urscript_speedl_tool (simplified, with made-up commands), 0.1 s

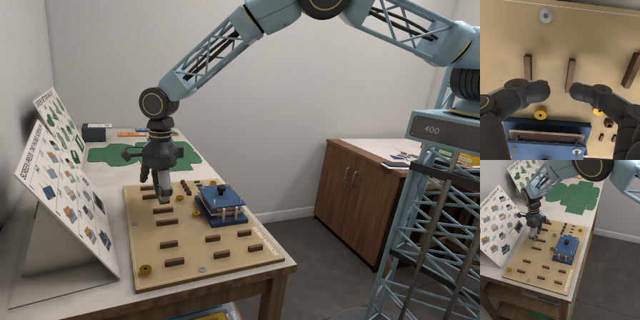R -197 400 770, 1 100 0, -44 0 90, 22, tips 0 -24 158, 30 123 159, 0 21 160, -30 125 157. Camera 472, 3 32 95, 100 -9 0

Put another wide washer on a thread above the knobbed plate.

speedl(in_tool([0.185, -0.049, 0.054, 0.01, -0.02, -0.05]), a=5)
rq_move(218)
set_thumb([0.000, 0.000, 0.000])
set_index([0.000, 0.000, 0.000])
set_middle([0.000, 0.000, 0.000])
set_ring([0.000, 0.000, 0.000])
